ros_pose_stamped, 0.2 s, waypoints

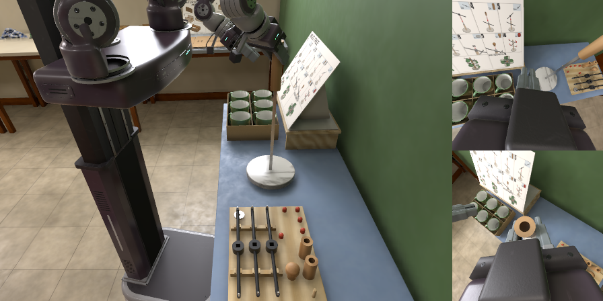R 403 114 425, 39 57 -72, 83 -56 0, 31. L 311 286 369, 77 -9 -63, -11 -99 1, 4. Base. Camera 446 -699 686, -20 79 -58, 97 22 -4
right_pose: {position: {x: 0.4032, y: 0.1141, z: 0.4255}, orientation: {x: -0.819, y: -0.433, z: -0.333, w: 0.175}}
right_gripper: {position: 0.0310}
left_pose: {position: {x: 0.3110, y: 0.2859, z: 0.3688}, orientation: {x: 0.902, y: -0.048, z: 0.429, w: 0.026}}
left_gripper: {position: 0.0041}
base: {forward: 0.0000, left: 0.0000, turn_left: 0.000}

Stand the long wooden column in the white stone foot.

right_pose: {position: {x: 0.4034, y: 0.1140, z: 0.4107}, orientation: {x: -0.819, y: -0.433, z: -0.333, w: 0.175}}
right_gripper: {position: 0.0177}
left_pose: {position: {x: 0.3110, y: 0.2858, z: 0.3689}, orientation: {x: 0.902, y: -0.048, z: 0.429, w: 0.026}}
left_gripper: {position: 0.0070}
base: {forward: 0.0001, left: 0.0001, turn_left: 0.000}
